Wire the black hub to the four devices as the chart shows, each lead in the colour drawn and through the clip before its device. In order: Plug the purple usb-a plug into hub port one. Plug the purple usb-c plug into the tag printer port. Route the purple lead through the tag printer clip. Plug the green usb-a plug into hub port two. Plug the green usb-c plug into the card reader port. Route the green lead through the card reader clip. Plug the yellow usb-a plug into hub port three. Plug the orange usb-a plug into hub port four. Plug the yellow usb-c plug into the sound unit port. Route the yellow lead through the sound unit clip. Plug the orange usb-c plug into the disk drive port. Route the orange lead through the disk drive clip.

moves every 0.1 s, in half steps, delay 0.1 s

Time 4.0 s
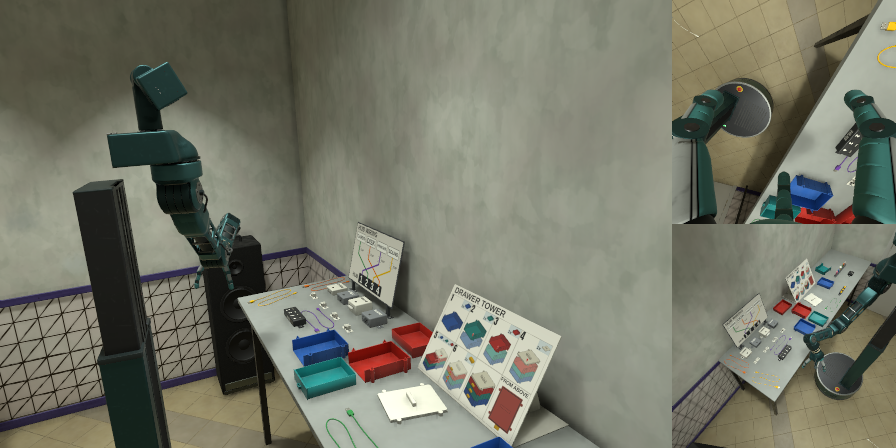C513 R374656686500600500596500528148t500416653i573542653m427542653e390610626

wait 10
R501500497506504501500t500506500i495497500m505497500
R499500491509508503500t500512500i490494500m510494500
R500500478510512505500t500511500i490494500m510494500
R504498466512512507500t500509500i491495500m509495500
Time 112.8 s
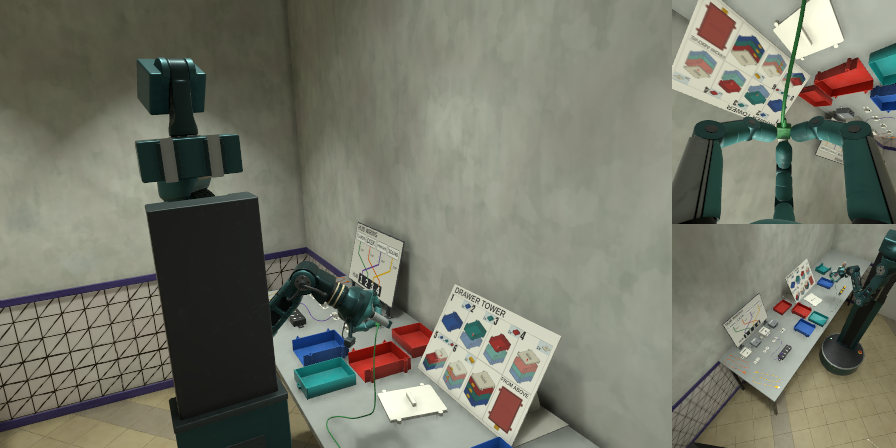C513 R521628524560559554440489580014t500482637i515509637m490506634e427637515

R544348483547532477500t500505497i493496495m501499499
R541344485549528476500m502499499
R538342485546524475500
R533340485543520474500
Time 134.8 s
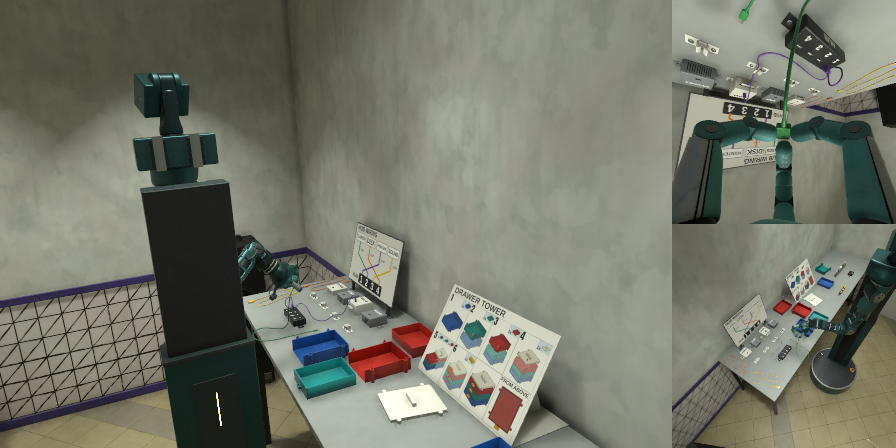C513 R451660677538562569440460569013t500482637i515508637m491505633e389637594

R514500467i495495496 B518500500
R516500466i495495496 B518500501
R514500467i495495496 B518500501
R515500469i495495496 B517500500
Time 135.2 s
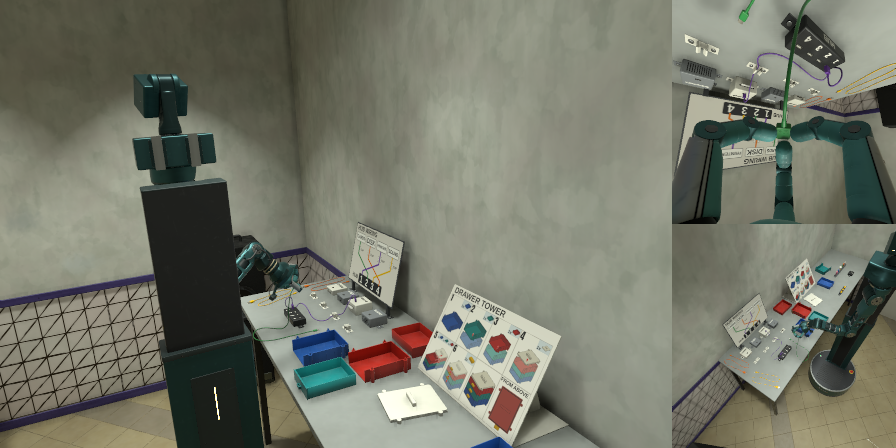C513 R451660677538562569440460569013t500482637i515508637m491505633e385638596

R514500467i495495496 B518500500
R514500467i495495496 B518500500
R515500469i495495496 B518500500
R515500469i495495496 B518500500
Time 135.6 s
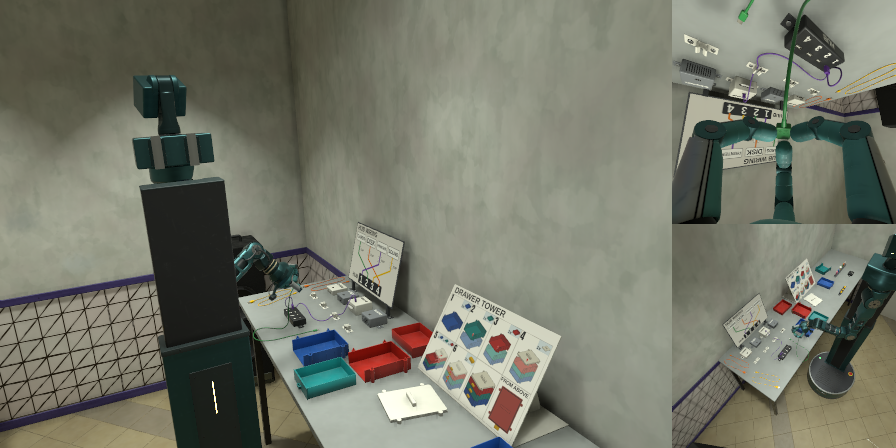C513 R451660677538562569440460569013t500482637i515508637m491505633e380638600

R514500467i495495496 B518500500
R514500467i495495496 B518500500
R514500467i495495496 B518500500
R515500469i495495496 B518500500
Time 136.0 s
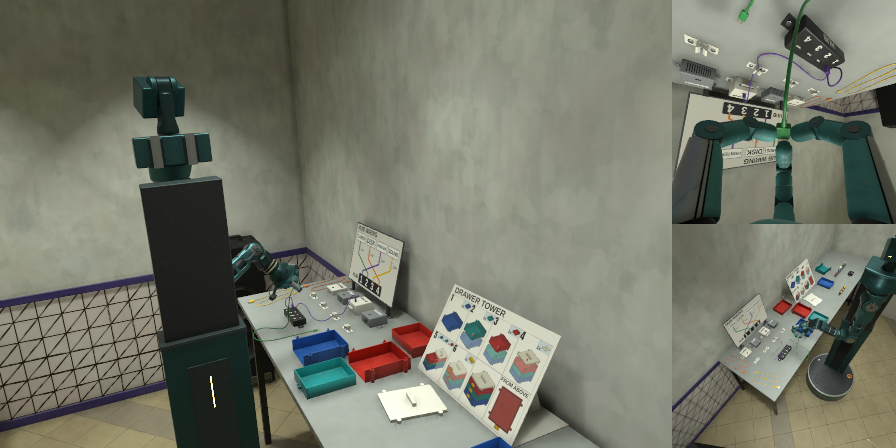C513 R451660678538562569439460569013t500482637i515508637m491505633e375638604

R514500470i495495496 B518500501
R513500468i495495496 B517500501
R514500467i495495496 B517500500
R515500469i495495496 B517500500
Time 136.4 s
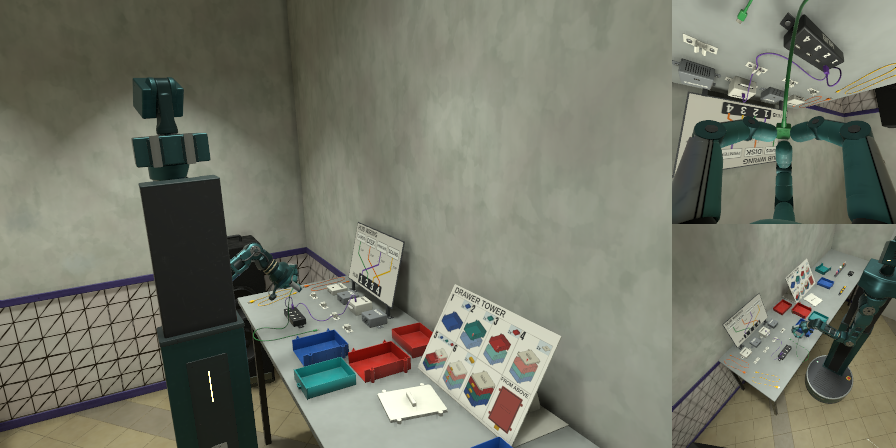C513 R450660678538562569439460569013t500482637i515508637m491505633e370638609

R515498469i495495496 B518500500
R513500468i495495496 B518500500
R514500470i495495496 B517500500
R514500470i495495496 B517500500
